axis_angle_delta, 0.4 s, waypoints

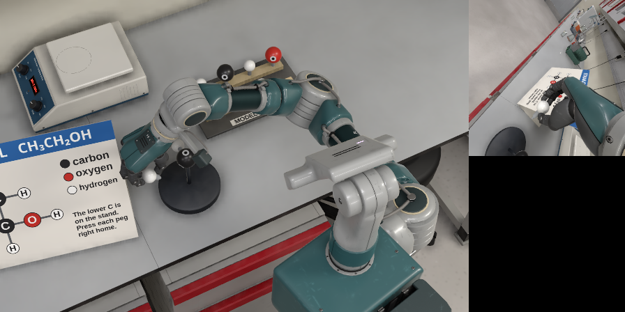R 478 139 275, 17 -9 -98, 19 98 -6, 23, tips 15 25 124, 24 64 126, 6 62 126, -10 43 57, -22 41 52. Camera -275 477 1528, 45 -33 -83, -61 -79 -1

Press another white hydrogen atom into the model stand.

position: -0.8 3.1 -4.2; rotation: -0.88 -0.45 0.16 25.2; gripper: 0.8; thumb: 0.1 0.7 -0.1; index: -0.1 -0.5 -0.1; middle: 0.0 -0.2 -0.1; ring: 0.0 -0.1 0.0; little: 0.1 -0.1 0.0
